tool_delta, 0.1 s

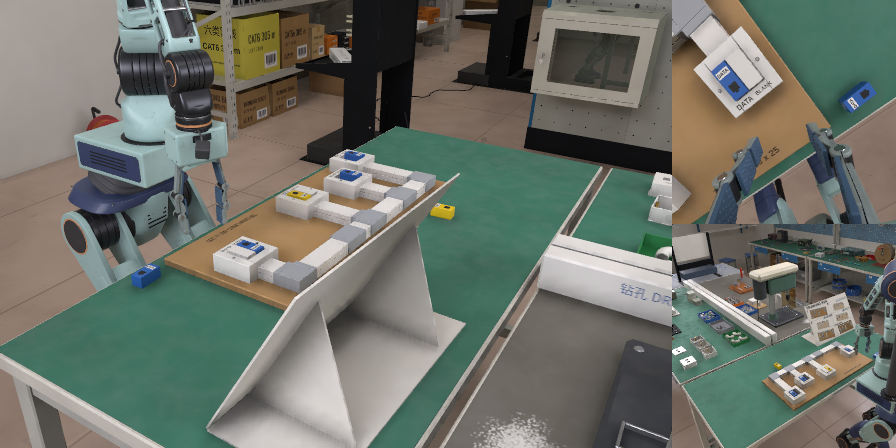R -246 521 1064, 1 100 1, -81 1 -58, 64. Base. Camera 613, 1 45 89, 100 -2 0

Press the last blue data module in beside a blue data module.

R505562499499500470500 B500500500
